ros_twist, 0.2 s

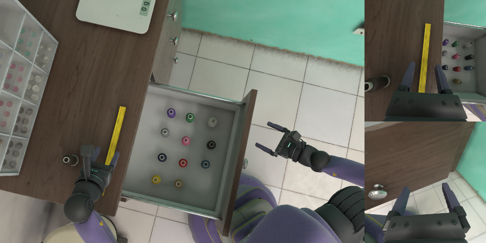R 278 -194 81, 82 41 -39, 45 -89 0, 68. L 468 239 249, 50 -50 -71, -71 -71 0, 41. Camera 333 92 1098, 12 -8 -99, -53 -85 0

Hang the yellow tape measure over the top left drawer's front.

right_twist: {linear: {x: 0.001, y: 0.005, z: -0.004}, angular: {x: 0.00, y: 0.00, z: 0.00}}
right_gripper: {position: 0.068}
left_twist: {linear: {x: -0.005, y: 0.002, z: 0.002}, angular: {x: 0.00, y: 0.00, z: 0.00}}
left_gripper: {position: 0.041}
